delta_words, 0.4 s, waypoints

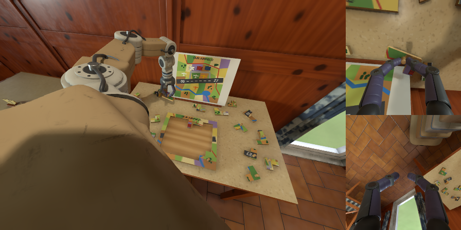R 434 296 -217, 0 100 0, -51 0 86, 18, tips 0 -17 146, 0 17 147. L -32 540 606, 0 100 0, -99 0 12, 7, tips 0 12 145, 0 -11 146. Base. Head 59 51. Camera 614, 0 78 62, 100 0 0

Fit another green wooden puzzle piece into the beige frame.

R right 0 tipaway 0 open 1t500500500i500500500 L right 22 up 8 near 44 cw 43 close 7t500491496i500514494 B500500500
